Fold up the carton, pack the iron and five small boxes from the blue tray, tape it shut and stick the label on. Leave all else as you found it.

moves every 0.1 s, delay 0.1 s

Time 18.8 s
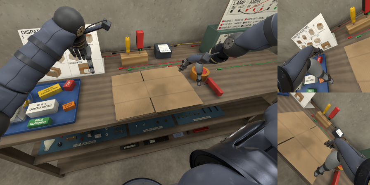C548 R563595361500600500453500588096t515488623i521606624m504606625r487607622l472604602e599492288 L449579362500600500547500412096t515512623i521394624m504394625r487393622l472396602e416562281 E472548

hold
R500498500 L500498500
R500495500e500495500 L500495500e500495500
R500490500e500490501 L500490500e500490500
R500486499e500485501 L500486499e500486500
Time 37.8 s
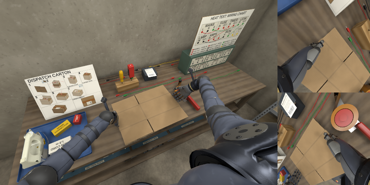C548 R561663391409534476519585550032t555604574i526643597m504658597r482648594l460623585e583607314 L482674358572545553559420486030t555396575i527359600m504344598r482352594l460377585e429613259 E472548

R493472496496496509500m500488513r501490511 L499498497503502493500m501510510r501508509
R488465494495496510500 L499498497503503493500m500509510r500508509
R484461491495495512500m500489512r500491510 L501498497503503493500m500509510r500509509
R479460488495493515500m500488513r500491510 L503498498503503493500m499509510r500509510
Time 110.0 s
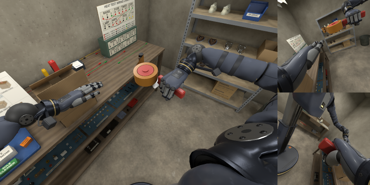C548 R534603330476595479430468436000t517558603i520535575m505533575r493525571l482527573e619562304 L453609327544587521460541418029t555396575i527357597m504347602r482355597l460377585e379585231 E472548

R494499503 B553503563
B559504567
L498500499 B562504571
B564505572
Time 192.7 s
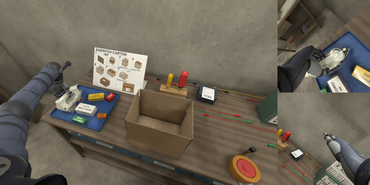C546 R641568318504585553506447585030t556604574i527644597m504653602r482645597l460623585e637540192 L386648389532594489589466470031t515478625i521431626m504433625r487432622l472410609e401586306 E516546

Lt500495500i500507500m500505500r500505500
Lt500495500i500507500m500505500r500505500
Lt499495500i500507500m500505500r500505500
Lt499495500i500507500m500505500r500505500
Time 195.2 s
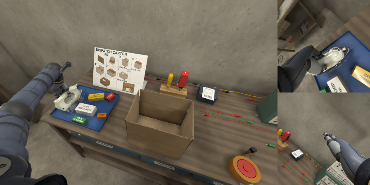C546 R641568318504585553506447585030t556604574i527644597m504653602r482645597l460623585e637540192 L387650388533594489589465470001t514462622i521444625m505447623r487442621l472413610e401587305 E516546

L499465499t507468483i499525488m500504498r501507497
L501454499
L502440500501501500500
L503436500500504500500i499526487m500502499r500503499
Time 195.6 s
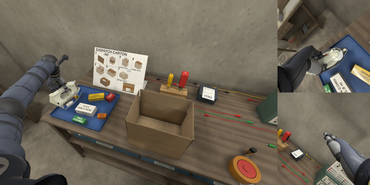C546 R642568318504585552506447585030t556604574i527644597m504653602r482645597l460623585e637540192 L387636388533594489589465470001t514461622i520443625m505448622r488445620l472413610e398582305 E516546

L506437500500510501500
L511439501500515501500
L516439501500520500500
L521441500500524499500
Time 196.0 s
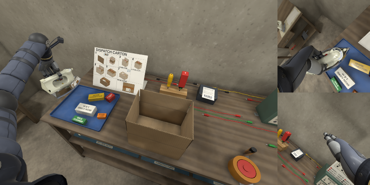C546 R642568318504585553506447585030t556604574i527644597m504653602r482645597l460623585e637540192 L390610389530594483582465455000t515461622i521444625m505448623r488445620l472413610e396574306 E516546

L528448496500526499500
L535458493501527499500
L541470490501527499500e499493501
L545479488500528499500
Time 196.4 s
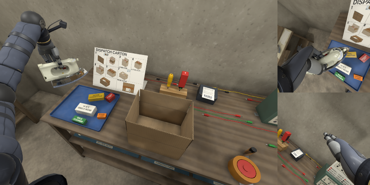C546 R641568318504585553506447585030t556604574i527644597m504653602r482645597l460623585e637540192 L405591387521593471554464424000t515461622i521444625m505448623r488445620l472413610e396568308 E516546

L547485486500528499500
L549488485500528499500
L550489485500528499500t508470484m500501500r500504498
L550489485501527498500
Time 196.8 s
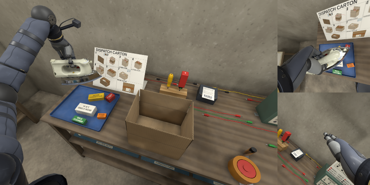C546 R641568318504585552506447585030t556604574i527644597m504653602r482645597l460623585e637540192 L425587381508593463516463409000t515461622i521444625m505448623r488445620l472413610e398569310 E516546

L550489484501527498500e507499506
L550489483500528498500e507494507
L551489482500527498500e509491509
L554489481500525498500e512493510
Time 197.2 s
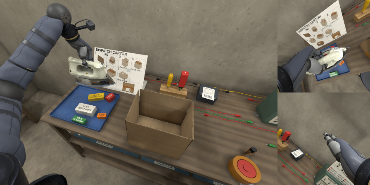C546 R641568318504585552506447585030t556604574i527644597m504653602r482645597l460623585e637540192 L444585374496593462481462409000t515461622i521444625m505448623r487446619l472413610e401569312 E516546

L554490477500521499500e514494511
L553491474500516499500e513494510
L551491471500509499500e513491510
L549492468500503499500e512490509
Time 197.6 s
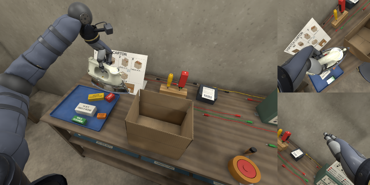C546 R641568318504585552506447585030t556604574i527644597m504653602r482645597l460623585e637540192 L467583364485592465455462419000t515461622i521443625m505448623r487446619l472413610e406566317 E516546

L548493466e512486509
L547493465499498500500e517489511
L546493465499497500500i498527487e520486512
L547494466500497500500e525485513
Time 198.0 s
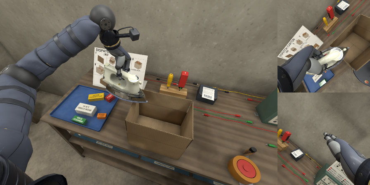C546 R641568318504585553506447585030t556604574i527644597m504653602r482645597l460623585e637540192 L488583350485592463455461420000t515461622i521443625m505448623r487446619l472413610e413561322 E516546

L547493466500497500500e528482513
L546493465500497499500e534484513
L545494465500497499500e535488511
L545494465499497500500e538481509
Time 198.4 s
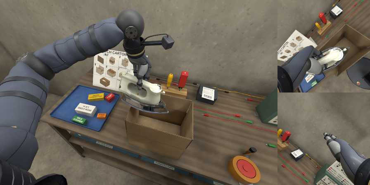C546 R641568318504585553506447585030t556604574i527644597m504653602r482645597l460623585e637540192 L508582334486592462459460418000t515461622i521443625m505448623r487446619l472413610e426555327 E516546

Re500500500 L535494474e531483506
L517494488e515494503
Re500497500 L502495498501499499500e502499501
Le497498499
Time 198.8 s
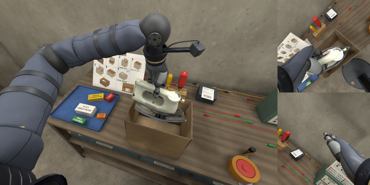C546 R641569318503585553506447585030t556604574i527644597m504653602r482645597l460623585e636540192 L520582325487591461461459418000t516461622i521443625m505448623r487446619l472413610e438550330 E516546

Re500502500
L500493500
hold
hold
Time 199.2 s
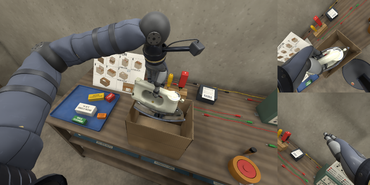C546 R641568318504585553506447585030t556604574i527644597m504653602r482645597l460623585e637540192 L520582326487591461461459417000t516461622i521443625m505448623r487446619l472413610e439549330 E516546

hold
Lt506471485i498528486r501502500
L498494500
hold
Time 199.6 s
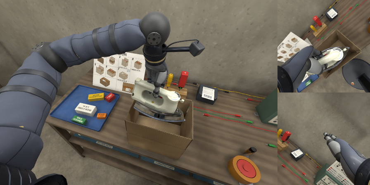C546 R641568318504585553506447585030t556604574i527644597m504653602r482645597l460623585e637540192 L520582326487591461461459418000t515461622i521443625m505448623r488446620l472413610e438549330 E516546

Li498528485r500504498
L500495498
hold
L499496499501498499500
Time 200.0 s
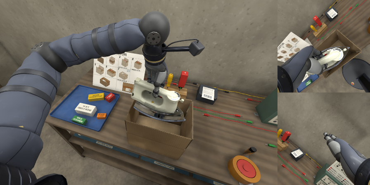C546 R641568318504585553506447585030t556604574i527644597m504653602r482645597l460623585e636540192 L520581325487591461461459418000t515461622i521444624m505448623r488446619l472413610e438549330 E516546

L498502497501490499500
L498511494501483499500
L498524494501485499500i498527486m499500500
L498534496501491500500
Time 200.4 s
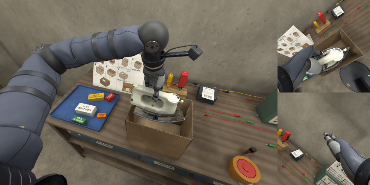C546 R641568318504585553506447585030t556604574i527644597m504653602r482645597l460623585e637540192 L519586324495591460475460412000t515461622i521444624m505448623r488446619l472413610e437550330 E516546

L499539498500496500500
L500541499
L500542500m501505497r500501500
L499542499
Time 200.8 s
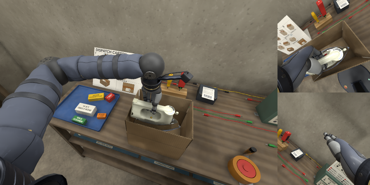C546 R641568318504585553506447585030t556604574i527644597m504653602r482645597l460623585e637540192 L519606323497591459480459411000t515461622i521444624m504448623r488447619l472413610e436560329 E516546

L499542499
L500541499m500503498r501503499
L500541500e499521495
L500539500e500519495
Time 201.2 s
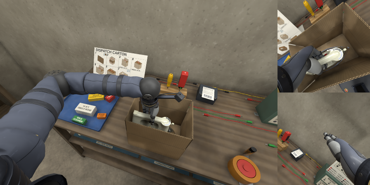C546 R641568318504585553506447585030t556604574i527644597m504653602r482645597l460623585e637540192 L519627323496591459480459411000t515461622i521444624m504449622r488447620l472413610e435572328 E516546

L500532499e500514496
L499524499e500510497
L498518499t505468481i499522490r500501500e499509497
L497514498e498508497
